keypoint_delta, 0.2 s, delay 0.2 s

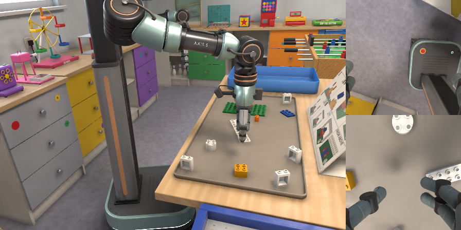R 180 389 709, 0 100 1, 24 -1 97, 45, tips 0 -32 146, 12 31 147, -12 31 147. L 48 359 1481, 0 100 0, 4 0 -100, 126, tips 0 75 145, 12 -74 147, -12 -74 147. Base. Camera 1222, -3 42 91, 100 6 0

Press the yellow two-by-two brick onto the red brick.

R476505407503500502497501494t500500500i500500500m500500500
